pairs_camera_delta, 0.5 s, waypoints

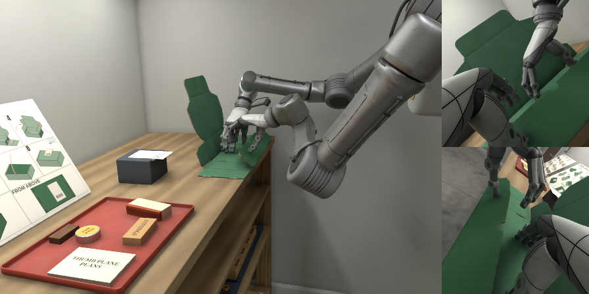R 66 -3 1382, 0 97 25, -53 21 -82, 104, tips 9 -9 132, 25 112 135, 3 115 135, -11 113 131. L 76 -10 1246, -33 82 47, 76 53 -38, 53, tips 13 -16 134, 25 -85 135, 7 -85 135, -11 -86 131. Base. Camera 1226, -4 -96 -26

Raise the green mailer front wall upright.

R: position x=+3 y=+14 z=+4 rotation rx=-0.1 ry=+0.1 rz=-1.2 grip=-12 thumb thumb_x=+1 thumb_y=+4 thumb_z=+1 index index_x=+0 index_y=+0 index_z=+0 middle middle_x=+6 middle_y=-10 middle_z=+2 ring ring_x=+0 ring_y=+0 ring_z=+0 | L: position x=+15 y=-9 z=-6 rotation rx=+4.5 ry=+4.7 rz=+6.6 grip=-7 thumb thumb_x=+1 thumb_y=-7 thumb_z=+0 index index_x=+0 index_y=+0 index_z=+0 ring ring_x=+0 ring_y=+0 ring_z=+0 | base forward=+0 left=+0 turn_left=+0.0
